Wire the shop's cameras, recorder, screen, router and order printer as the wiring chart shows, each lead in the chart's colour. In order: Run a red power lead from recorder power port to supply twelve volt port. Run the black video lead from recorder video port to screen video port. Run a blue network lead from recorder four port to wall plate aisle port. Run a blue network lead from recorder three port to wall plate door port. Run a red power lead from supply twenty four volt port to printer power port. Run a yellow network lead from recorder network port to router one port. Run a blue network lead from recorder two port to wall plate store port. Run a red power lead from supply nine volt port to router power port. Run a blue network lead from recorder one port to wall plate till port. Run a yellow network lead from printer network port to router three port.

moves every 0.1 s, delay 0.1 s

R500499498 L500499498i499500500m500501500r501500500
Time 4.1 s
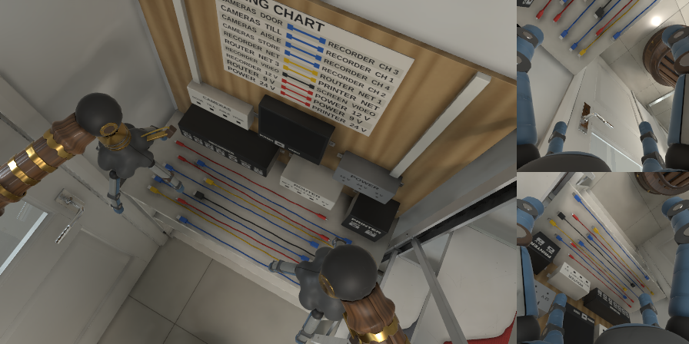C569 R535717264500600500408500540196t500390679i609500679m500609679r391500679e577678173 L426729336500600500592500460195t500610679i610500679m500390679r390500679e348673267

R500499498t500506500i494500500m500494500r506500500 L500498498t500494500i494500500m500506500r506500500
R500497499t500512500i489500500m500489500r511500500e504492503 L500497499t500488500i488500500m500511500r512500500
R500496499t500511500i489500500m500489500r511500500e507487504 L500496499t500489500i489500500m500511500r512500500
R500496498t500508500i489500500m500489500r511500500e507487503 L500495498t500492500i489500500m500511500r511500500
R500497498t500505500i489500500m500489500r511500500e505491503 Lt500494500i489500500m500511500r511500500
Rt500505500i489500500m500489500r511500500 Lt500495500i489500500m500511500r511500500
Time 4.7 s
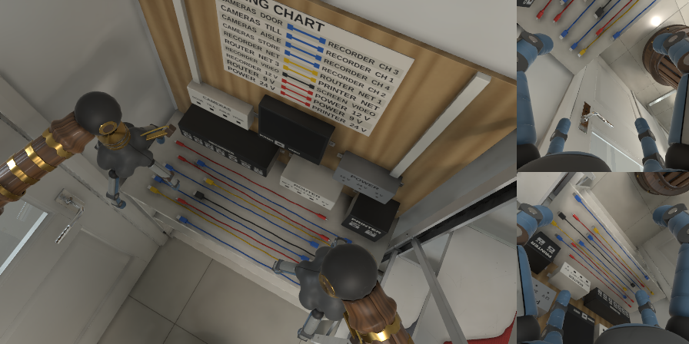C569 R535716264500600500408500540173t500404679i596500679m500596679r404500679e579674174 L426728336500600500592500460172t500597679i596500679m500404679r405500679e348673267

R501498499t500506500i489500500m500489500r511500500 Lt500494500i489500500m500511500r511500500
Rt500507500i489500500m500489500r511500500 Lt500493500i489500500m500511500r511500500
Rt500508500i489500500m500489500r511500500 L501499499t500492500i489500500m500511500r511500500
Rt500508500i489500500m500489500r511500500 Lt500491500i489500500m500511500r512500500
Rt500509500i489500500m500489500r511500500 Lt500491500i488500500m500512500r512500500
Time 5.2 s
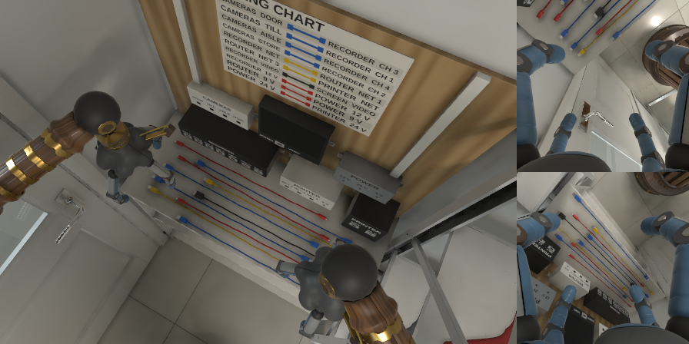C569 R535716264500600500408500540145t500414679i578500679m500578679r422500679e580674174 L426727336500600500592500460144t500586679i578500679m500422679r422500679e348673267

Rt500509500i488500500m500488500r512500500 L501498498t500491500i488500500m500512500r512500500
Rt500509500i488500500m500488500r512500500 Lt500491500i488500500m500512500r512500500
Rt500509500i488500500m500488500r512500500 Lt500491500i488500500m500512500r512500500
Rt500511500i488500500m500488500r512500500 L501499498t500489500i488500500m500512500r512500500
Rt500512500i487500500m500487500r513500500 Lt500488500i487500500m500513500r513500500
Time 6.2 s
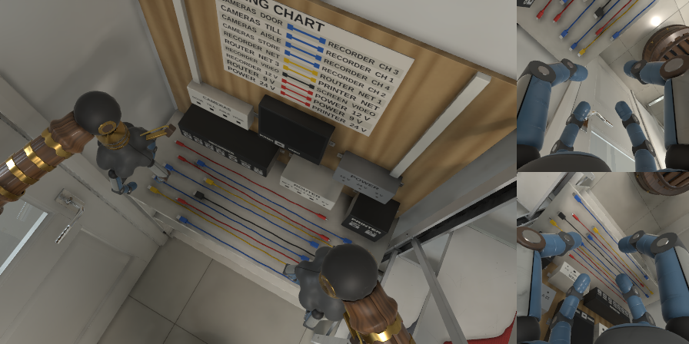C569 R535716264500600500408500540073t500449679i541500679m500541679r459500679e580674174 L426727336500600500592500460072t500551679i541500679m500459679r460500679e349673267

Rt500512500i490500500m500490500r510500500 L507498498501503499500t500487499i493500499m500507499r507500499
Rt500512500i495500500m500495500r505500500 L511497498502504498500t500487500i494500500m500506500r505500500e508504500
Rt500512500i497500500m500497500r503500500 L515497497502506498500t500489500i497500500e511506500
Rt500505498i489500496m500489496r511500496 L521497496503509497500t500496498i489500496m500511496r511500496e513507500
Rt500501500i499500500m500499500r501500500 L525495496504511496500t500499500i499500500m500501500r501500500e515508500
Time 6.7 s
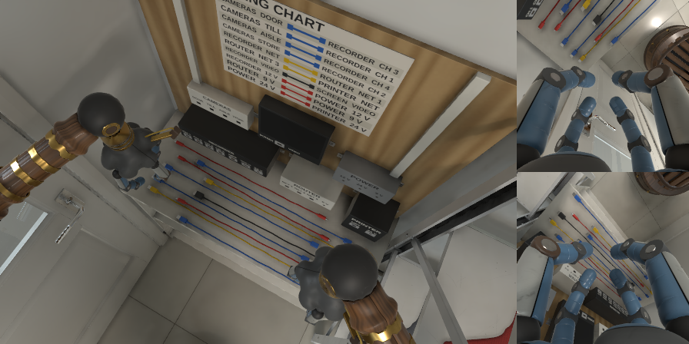C569 R535716264500600500408500540040t500469679i528500679m500528679r472500679e580673174 L430727336502600502589499454038t500530679i528500679m500472679r472500679e351674267

Rt500502499i497500499m500497499r503500499 L529494495504512496500t500496499i495500498m500505498r505500498e518510499
Rt500512496i488500494m500488494r512500494 L532494494505513495500t500488495i487500493m500513493r513500493e520512498
Rt500502501i503500501m500503501r497500501 L535493493506515494500t500501501i503500501m500497501r497500501e521514496
L537491493507517494500t500503502e522515495
L538490491507518494500e524516494
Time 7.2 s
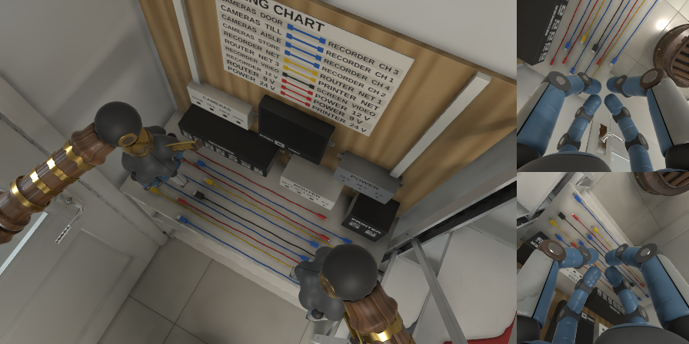C569 R535716264500600500408500540021t500478676i518500675m500518675r482500675e580673174 L447723334513599508574496433019t500522676i517500674m500483674r483500674e359681265

L539490490508518494500t500501501e525518492
L539490489510518494500e525519490
L539489488511519494500e526519488
L538488488511519494500e526520486
L536488487512519495500e526520484
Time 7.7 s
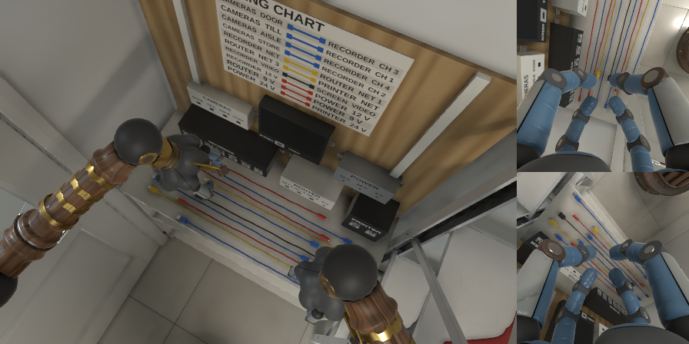C569 R535716264500600500408500540034t500473679i527500679m500527679r473500679e580673174 L469718330528595517546502411034t500527679i526500678m500473679r474500679e372691260

L533489487513519495500e526521482
L530490486514519496500e525521479
L526491486515518497500e523521477
L522492487515516497500e522521475
L518494487515516498500e521521473
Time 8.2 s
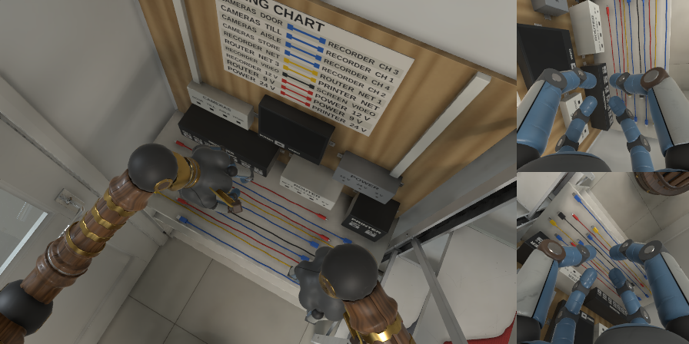C569 R535716264500600500408500540034t500473679i527500679m500527679r473500679e580673174 L487712324543586526511523403034t500527679i526500678m500473679r474500679e386703249

L514496487515515500500e519519472
L509499488516514501500e517518471
L504501488516513503500e514518469
L500503489516512504500e512517469
L497505490516511505500e510516469
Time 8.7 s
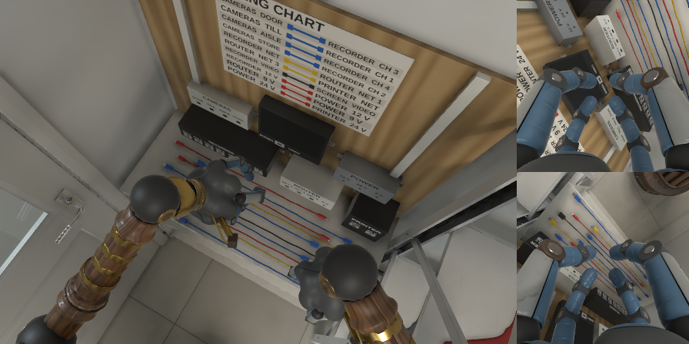C569 R535716264500600500408500540034t500473679i527500679m500527679r473500679e580673174 L494710318551578536484550415034t500527679i526500679m500473679r474500679e395714233

L492508490515511506500e507515469
L489509490514510508500e505513469
L486510491514509509500e503512470
L483511491513508510500e501511471
L480513492512508510500e499510472
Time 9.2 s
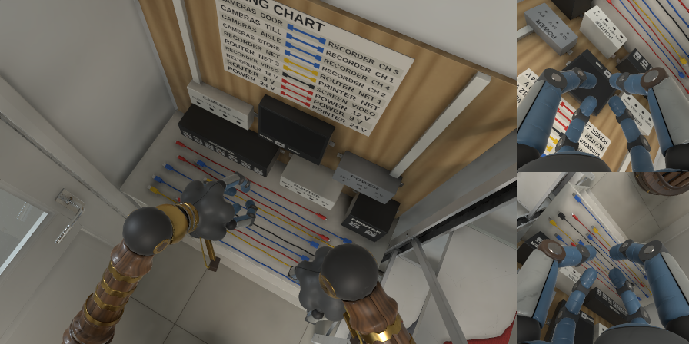C569 R535716264500600500408500540034t500473679i527500679m500527679r473500679e580673174 L489714313550573546460567437034t500527679i526500679m500473679r474500679e399722215

L479513492512507511500e497508474
L478512493511507512500e496507476
L477511493510506512500e495506478
L477511493509506512500e494505479
L477510493508505511500e494505481
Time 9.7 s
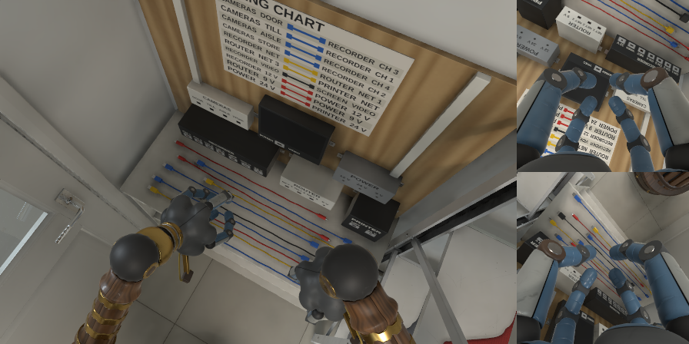C569 R535716264500600500408500540034t500473679i527500679m500527679r473500679e580673174 L476721310542572555437567460034t500527679i526500679m500473679r474500679e396727199

L478508494507505511500e494504483
L479508495507505511500
L481507496506504509500
L482506496505503508500
L485504496504502507500
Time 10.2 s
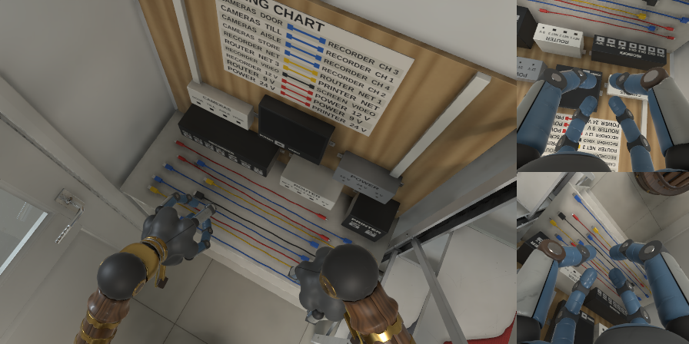C569 R535716264500600500408500540034t500473679i527500679m500527679r473500679e580673174 L464726307533572561421557476034t500527679i526500679m500473679r474500679e392729189

L488503496503502506500
L491502498502502505500
L494501499501501503500
L497500498
hold
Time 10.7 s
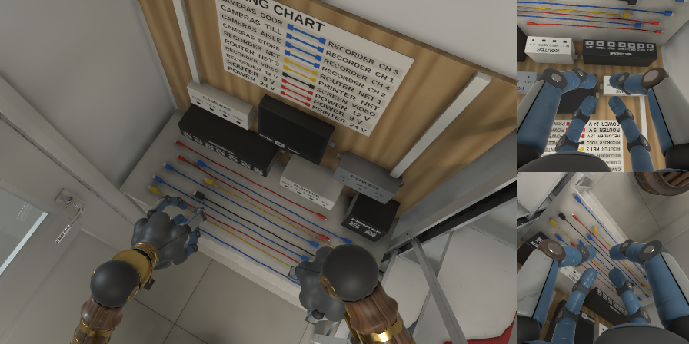C569 R535716264500600500408500540034t500473679i527500679m500527679r473500679e580673174 L458728307528572563415549482034t500527679i526500679m500473679r474500679e390730185

hold
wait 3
L499500500
hold
hold
hold
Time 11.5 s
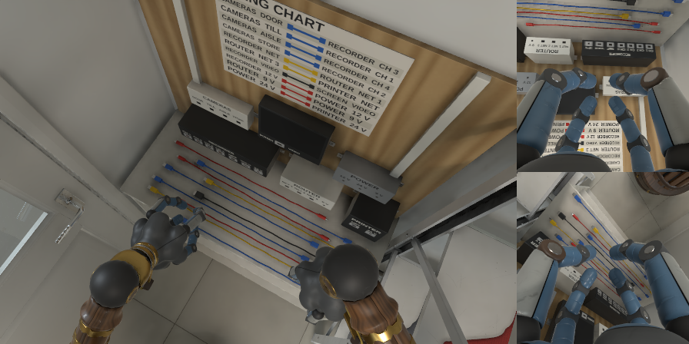C569 R535716264500600500408500540034t500473679i527500679m500527679r473500679e580673174 L457728307528572563415549482034t500527679i526500679m500473679r474500679e390730185

hold
R498499501501500500500
R496498503502500501500
R492497506503500501500e494505505
R488495509504499501500e491509506
R483494511505499502500e489510507 L498499499
R481492513506500503500e488511507
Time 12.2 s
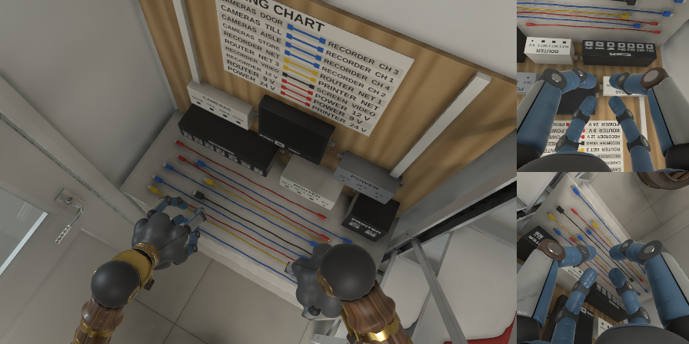C569 R532715267499600504408497540034t500473679i527500679m500527679r473500679e577676175 L458729307528572563415549482034t500527679i526500679m500473679r474500679e390730185

R478491516508500503500e485513508
R477489517509499503500e482516509
R476488518510500504500e480518509
R475488519510501504500e478519508
R474487519511501504500e476519508
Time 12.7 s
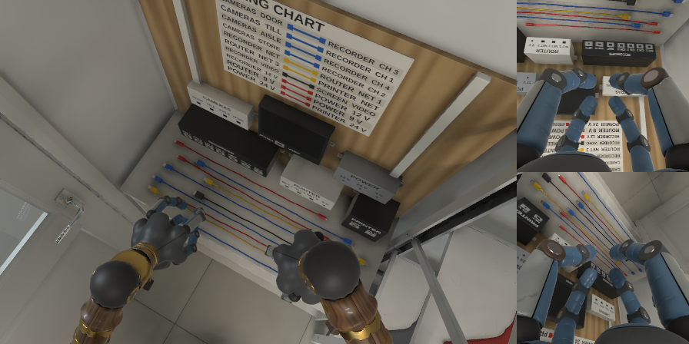C569 R520710277492598518409485538034t500473679i527500679m500527679r473500679e569684179 L457728306528572563415549482034t500527679i526500679m500473679r474500679e390730185

R474486519511502505500e474521506
R476486518511503506500e471523504
R478487516511503506500e470524502
R481488515511504505500e469524500
R484489513511505505500e467524498
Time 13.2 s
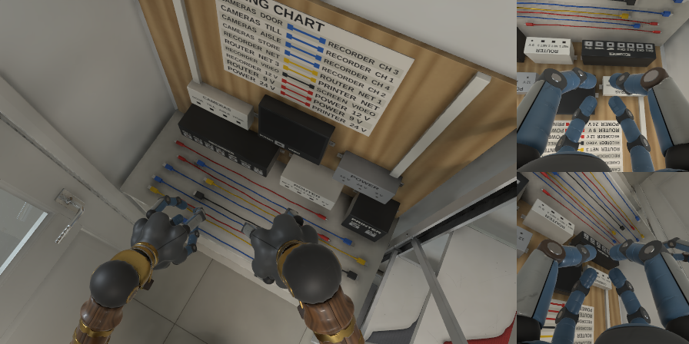C569 R507702288483591537413468537034t500473679i527500679m500527679r473500679e554695183 L457728307528572563415549482034t500527679i526500679m500473679r474500679e390730185

R486492511510506505500e466524496
R490495508510507505500e466524493
R494497506509508505500e465524491
R499499505508510505500e465522489
R504502504508511504500e466521487
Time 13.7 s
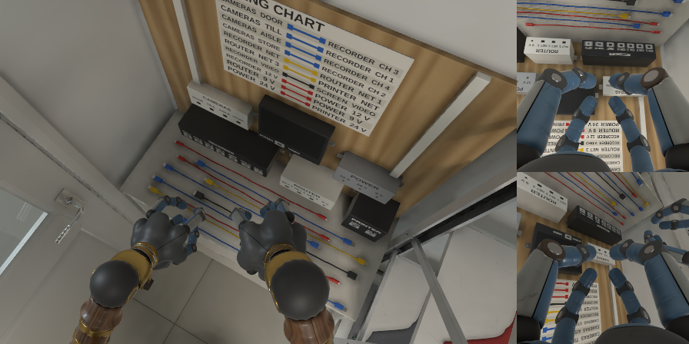C569 R501698295479581554421453540034t500473679i527500679m500527679r473500679e535708180 L457728307528572563415549482034t500527679i526500679m500473679r474500679e390730185

R509505502508512504500e467520484
R512509499507513503500e468519481
R516512495505513502500e469517480
R518516491504512501500e471516479
R520519488503512500500e474514477
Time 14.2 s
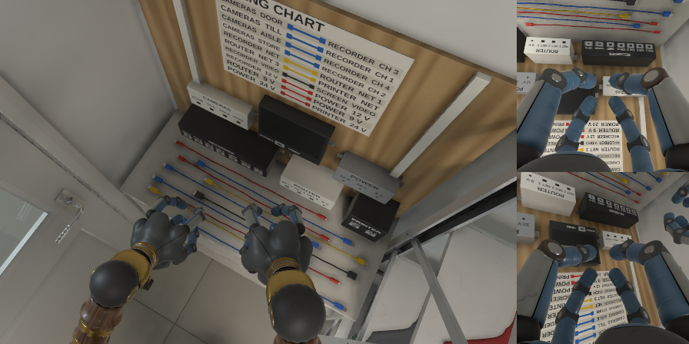C569 R507702297487573567435442550034t500473679i527500679m500527679r473500679e517719170 L457728307528572563415549482034t500527679i526500679m500473679r474500679e390730185

R522521485502513499500e477512476
R524521482501512498500e479511476
R524521480500511497500e482509477
R523521479499511496500e484508477
R523520478499510496500e486506478
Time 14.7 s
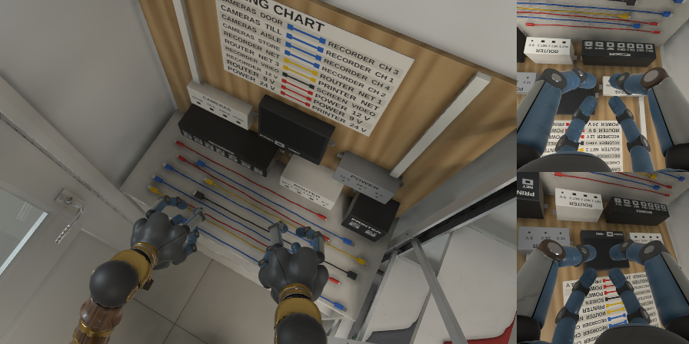C569 R520713289503571570447442561034t500473679i527500679m500527679r473500679e505726156 L457728307528572563415549482034t500527679i526500679m500473679r474500679e390730185

R522519478499509496500e489506479
R521517479499508496500e491504481
R519515479498507496500
R517512481498506496500
R515510483499505496500
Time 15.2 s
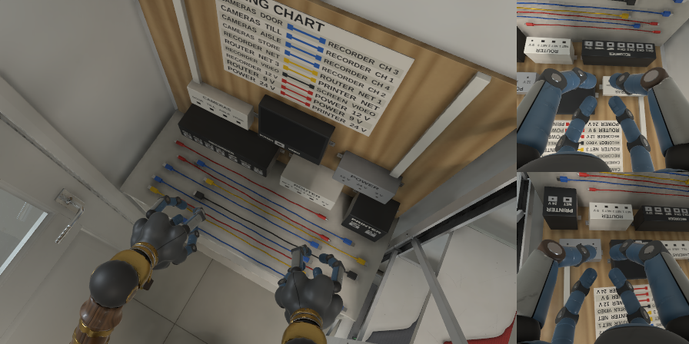C569 R533724277519572567453447571034t500473679i527500679m500527679r473500679e499729144 L457728307528572563415549482034t500527679i526500679m500473679r474500679e390730185

R512508486499504497500
R509506489499503498500
R506504492499502498500
R503502495
hold
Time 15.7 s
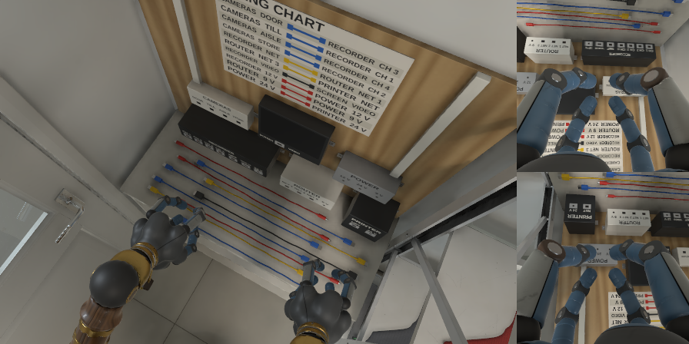C569 R540728270527572564455451575034t500473679i527500679m500527679r473500679e497730138 L457728306528572563415549482034t500527679i526500679m500473679r474500679e390730185

hold
hold
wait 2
R499498498
hold
hold
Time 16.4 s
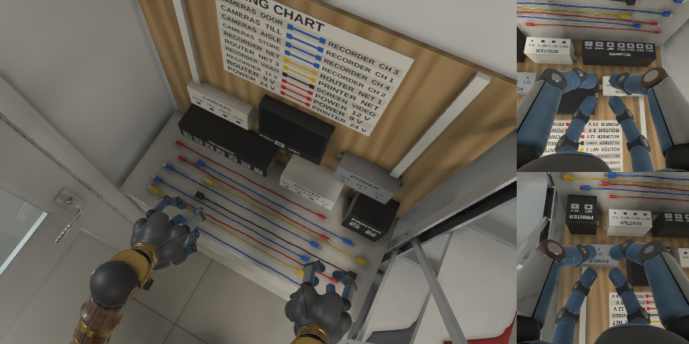C569 R540728270528572564455451575034t500473679i527500679m500527679r473500679e497730138 L457728307528572563415549482034t500527679i526500679m500473679r474500679e390730185

hold
R499501499 L499502499
R499506499e500507502 L499506499e501507501
R500513498e501515502 L500513498e501515502
R499519499e500520502 L500519498e501520501
R501523499e500520500 L499523500e500520500
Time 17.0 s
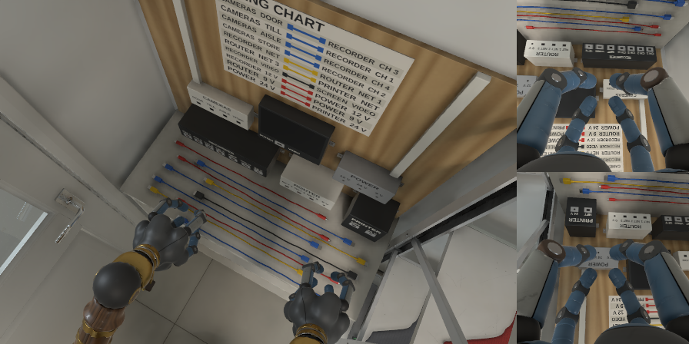C569 R540733270528572564455451575034t500473679i527500679m500527679r473500679e497733137 L457733306528572563415549482034t500527679i526500679m500473679r474500679e390733185

R499525499e500520499 L500524499e499520499
R500521498e500520500 L499521499e500520500
R499518499e500520502 L499519499e501520501
R499518499e501520502 L500518499e501520501
R499519499e501520502 L500519499e501520501
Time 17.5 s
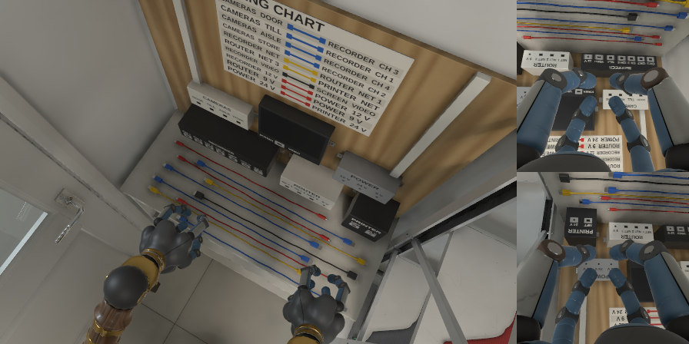C569 R540745270528572564455451575034t500473679i527500679m500527679r473500679e497744137 L457746306528572563415549482034t500527679i526500679m500473679r474500679e389744184

R500519499e501520502 L500518499e501520502
R500520499e501520502 L499519499e501520501
R499520499e500520502 L499519499e501520501
R499518499e501520502 L500519499e501520501
R500517499e501520503 L500518499e501520502
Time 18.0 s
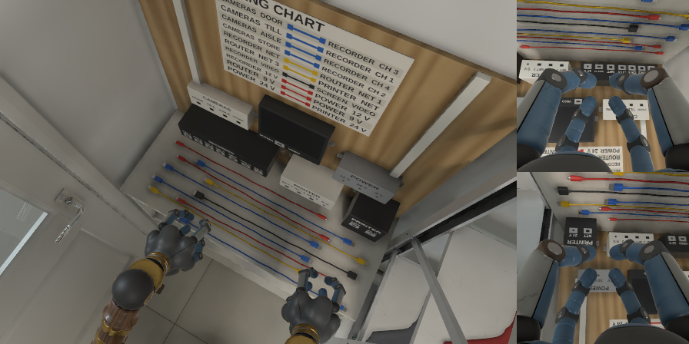C569 R540757270528572564455451575034t500473679i527500679m500527679r473500679e497755137 L457757306528572563415549482034t500527679i526500679m500473679r474500679e389755184

R500517499e501520503 L499517499e502520502
R500513499e501519505 L499512499e503519504
R499506499e501511504 L500506498e502511503
hold
hold
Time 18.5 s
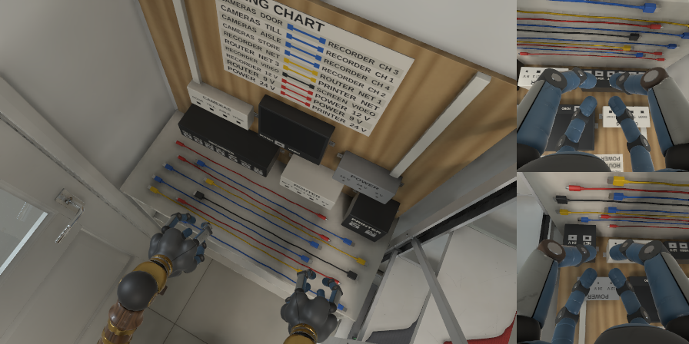C569 R540763270528572564455451575034t500473679i527500679m500527679r473500679e497765138 L457764306528572563415549482034t500527679i526500679m500473679r474500679e390765185

hold
hold
R500500499
B503503499
B511511496
B522521493
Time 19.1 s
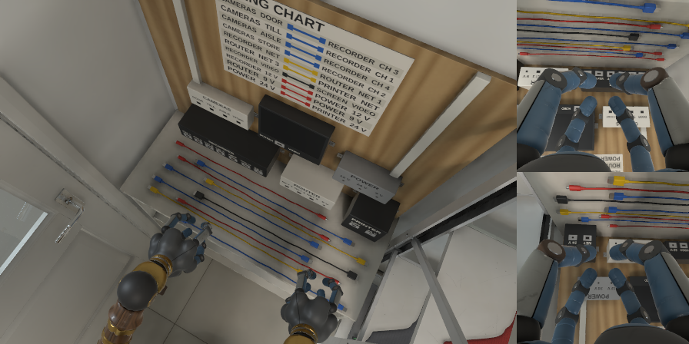C569 R540763270528572564455451575034t500473679i527500679m500527679r473500679e497765138 L457764307528572563415549482034t500527679i526500679m500473679r474500679e390765186

L498502504500500500500 B531530490
B537537488
B541540486
B540539486
B536535488
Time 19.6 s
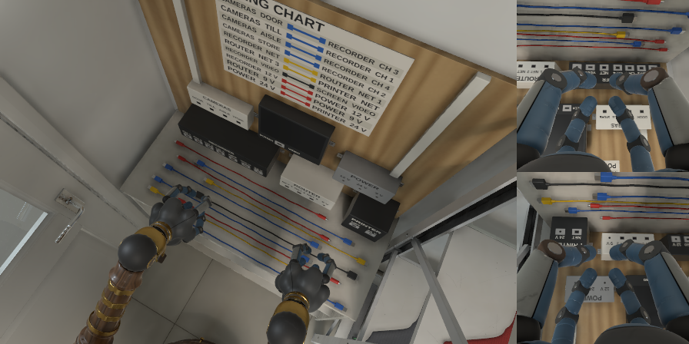C569 R537764289530572562458451577034t500473679i527500679m500527679r473500679e489765159 L456764329531572562414549485034t500527679i526500679m500473679r474500679e384765210

B529529490
B520520493
B510510497
hold
hold
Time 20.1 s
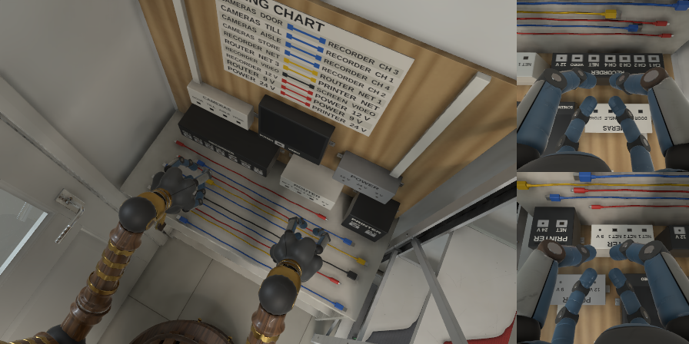C569 R535764304532572561461451578034t500473679i527500679m500527679r473500679e482765174 L455764347533572561414549488034t500527679i526500679m500473679r474500679e379765229

hold
hold
hold
hold
hold
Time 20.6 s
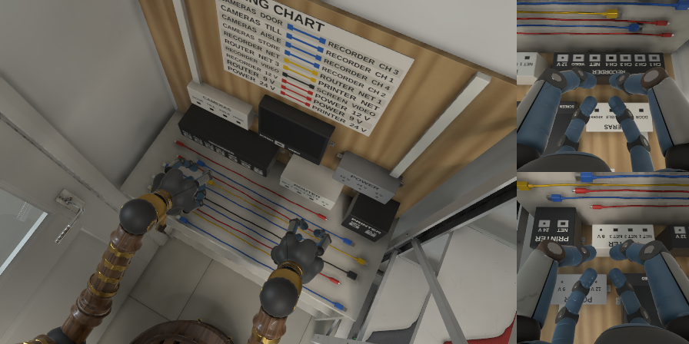C569 R535763303532572562461451578034t500473679i527500679m500527679r473500679e483765175 L456764346533572561414549488034t500527679i526500679m500473679r474500679e379765230

hold
hold
R502501496500504500500
R504502494500508500500
R506503493500510500500 L499501499500496500500
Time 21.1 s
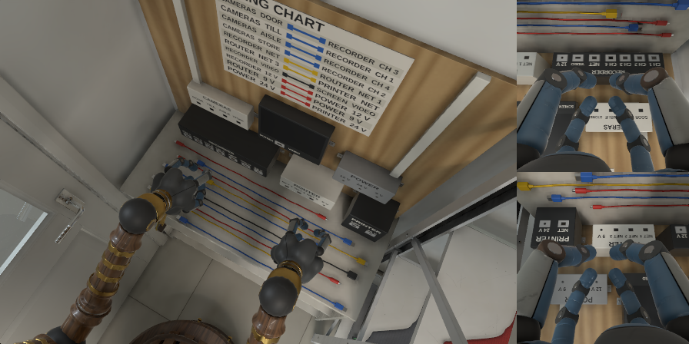C569 R536764303534572561463451579034t500473679i527500679m500527679r473500679e482765174 L455764346533572561414549488034t500527679i526500679m500473679r474500679e379765230

R507505491500513500500 L499502497500493500500
R509506489500516500500 L499503495500490500500
R510506488500517499500 L499504495500487500500
R511506488500517499500 L499505494500485500500
R510506488500518500500 L499506494500483500500
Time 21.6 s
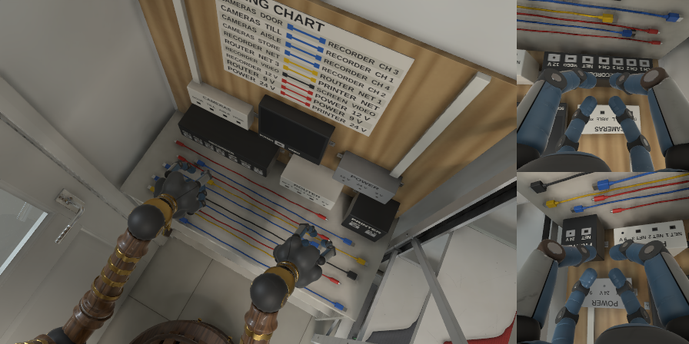C569 R541767297548572550484451586034t500473679i527500679m500527679r473500679e482765174 L455766345523572565417549475034t500527679i526500679m500473679r474500679e379765229

R510506488500518500500 L499506494500483501500
R510506488500518500500 L499506495500483501500
R511506489500517500500 L499506495500483500500
R511506489499517500500 L499506494500482500500
R511506488499518500500 L499506494500482501500
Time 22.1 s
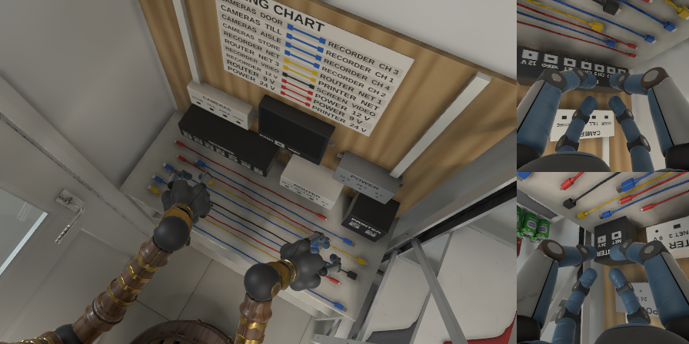C569 R547771291562572532514450586034t500473679i527500679m500527679r473500679e482765177 L454769342501572569429549450034t500527679i526500679m500473679r474500679e383765231

R511506488500518500500 L499506495500483501500
R511507490500518500500 L499506495500483500500
R512509492500518500500 L499506495500483500500
R515511496499517500500 L499507496500483500500
R518514501499517500500 L501509499500482500500
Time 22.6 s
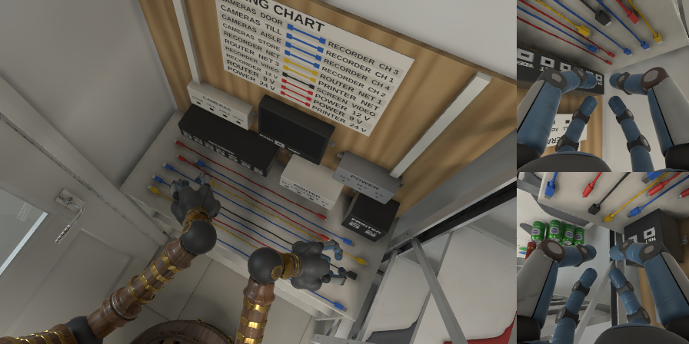C569 R555775285569572509542450576034t500473679i527500679m500527679r473500679e484764184 L452773340478572566450549429034t500527679i526500679m500473679r474500679e391763236

R521518506500518500500 L503512503499482500500
R523521510500518500500 L505514508499483500500
R525524514500517500500 L508517513500483500500
R527526518500517500500 L510520517500483500500
R525525518501515500500 L512524522500483500500
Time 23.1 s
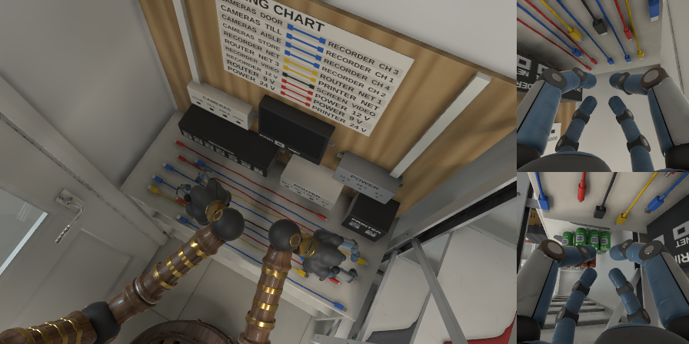C569 R567786288568572484565451558034t500473679i527500679m500527679r473500679e489759202 L454781343456572555476549416034t500527679i526500679m500473679r474500679e403758245

R523522517501513500500 L514526525500484499500
R519518513501511501500 L514524524499485499500
R514513510501508501500 L513522522499487499500
R507507505501504500500 L510518518500490498500
L507513513500492498500
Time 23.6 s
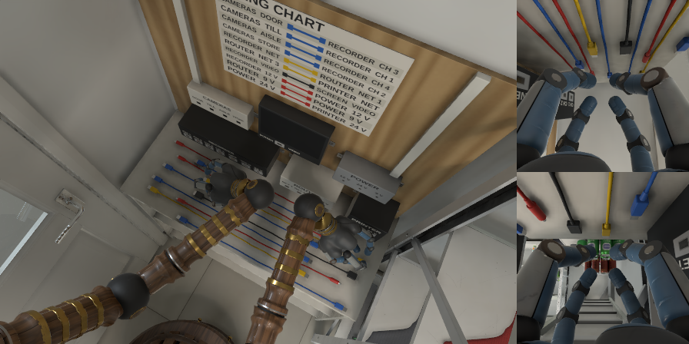C569 R579799296562571467578451540034t500473679i527500679m500527679r473500679e497748221 L461795356441571538503549413034t500527679i526500679m500473679r474500679e422745261

L503507507
hold
hold
hold
hold
